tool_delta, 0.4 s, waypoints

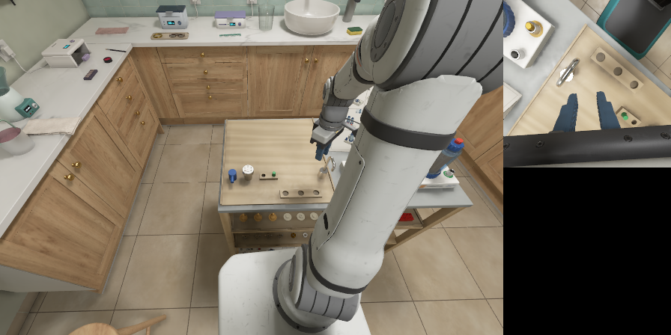R 233 532 463, 5 100 -6, -71 0 -70, 26. Base. Camera 702, 0 79 61, 100 0 0

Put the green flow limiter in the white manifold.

R408571561494506557500 B500500500
